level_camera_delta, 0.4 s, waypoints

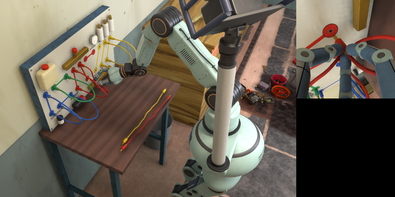R -265 1007 1163, -90 43 4, 27 63 -73, 5, tips 0 -13 145, 9 4 145, -7 4 145. Base. Camera 1948, 0 70 72, 100 -1 0

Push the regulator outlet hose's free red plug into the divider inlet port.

R495499503501500500495t500502499i487495493m517499491 B500500500
